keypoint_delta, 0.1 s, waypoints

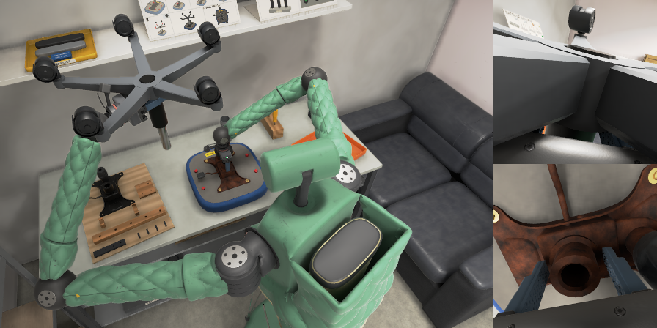R -147 1342 1225, 0 100 0, -38 0 92, 68. L -282 614 858, 77 -7 64, 64 0 -77, 49. Base. Camera 2251, -2 74 67, 100 3 0

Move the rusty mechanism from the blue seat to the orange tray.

R501499500484500537513500463 L501495500493501508505501493 B500500500
